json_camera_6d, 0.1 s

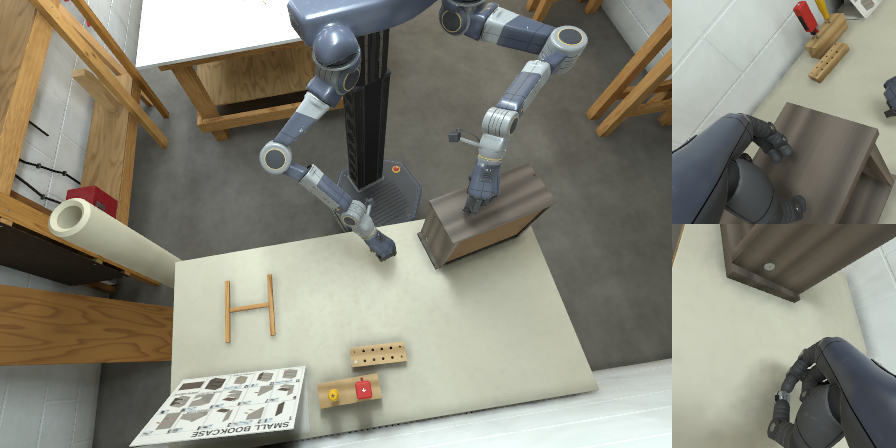R 166 114 1275, 0 60 80, 93 30 -22, 3, tips 18 34 106, 18 58 108, 7 45 63, -10 42 56, -22 41 51. L 391 -72 1024, 8 40 91, 20 -91 38, 44, tips 15 -17 124, 24 -76 125, 7 -77 125, -10 -40 66, -22 -39 60. Base. Camera 2031, -8 -40 -91
{"right": {"position": [0.166, 0.114, 1.275], "rotation": [0.378, -0.737, 0.560, 0.926, 0.304, -0.225], "gripper": 0.003, "thumb": [0.018, 0.034, 0.106], "index": [0.018, 0.058, 0.108], "middle": [0.007, 0.045, 0.063], "ring": [-0.010, 0.042, 0.056], "little": [-0.022, 0.041, 0.051]}, "left": {"position": [0.391, -0.072, 1.024], "rotation": [-0.977, -0.151, 0.150, 0.198, -0.905, 0.376], "gripper": 0.044, "thumb": [0.015, -0.017, 0.124], "index": [0.024, -0.076, 0.125], "middle": [0.007, -0.077, 0.125], "ring": [-0.010, -0.040, 0.066], "little": [-0.022, -0.039, 0.060]}, "base": [0.000, 0.000, 0.000]}

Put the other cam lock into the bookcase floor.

{"right": {"position": [0.166, 0.110, 1.266], "rotation": [0.378, -0.738, 0.559, 0.926, 0.304, -0.224], "gripper": 0.000, "thumb": [0.018, 0.039, 0.103], "index": [0.020, 0.050, 0.104], "middle": [0.007, 0.045, 0.063], "ring": [-0.010, 0.041, 0.057], "little": [-0.021, 0.041, 0.051]}, "left": {"position": [0.391, -0.072, 1.024], "rotation": [-0.977, -0.151, 0.150, 0.198, -0.905, 0.376], "gripper": 0.044, "thumb": [0.015, -0.018, 0.124], "index": [0.024, -0.076, 0.125], "middle": [0.007, -0.077, 0.125], "ring": [-0.010, -0.040, 0.066], "little": [-0.021, -0.039, 0.060]}, "base": [0.000, 0.000, 0.000]}
